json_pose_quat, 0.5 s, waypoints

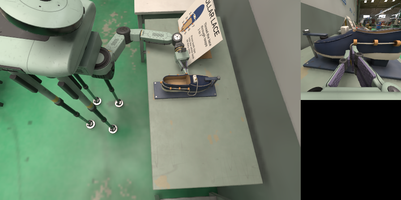R 702 113 86, 34 -93 -10, -94 -34 0, 2. Base. Camera 560 -453 1024, -5 35 -93, 99 15 0
{"arm": {"position": [0.702, 0.113, 0.086], "rotation": [0.384, 0.609, -0.424, 0.549], "gripper": 0.002}, "base": [0.000, 0.000, 0.000]}

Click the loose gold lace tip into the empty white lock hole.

{"arm": {"position": [0.730, 0.126, 0.122], "rotation": [0.300, 0.661, -0.321, 0.609], "gripper": 0.000}}
